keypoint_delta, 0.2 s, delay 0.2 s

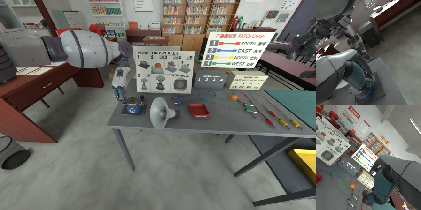R 461 130 348, 19 91 38, 1 -39 92, 40, tips 22 17 145, 22 99 147, 9 54 93. L -208 378 498, -1 100 0, -1 0 100, 15, tips 21 -39 153, 31 -74 154, 6 -74 154. Base. Camera 1273, 0 66 75, 100 0 0

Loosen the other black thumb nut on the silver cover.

R500500499499501497499497505t499500500i499500499m500500501 L499500496486500477516500521t506463485i498521491m500511495 B500500500
